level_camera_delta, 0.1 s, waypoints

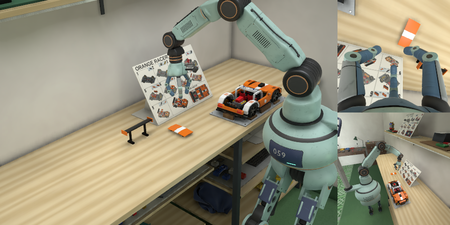R 13 772 1707, 7 99 -12, -81 -1 -59, 56, tips 0 -40 147, 29 17 147, -30 17 146. Base. Camera 928, -2 45 89, 100 5 0

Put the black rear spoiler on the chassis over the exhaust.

R460510480499494500489t500509498i493496498m507496498 B499500500
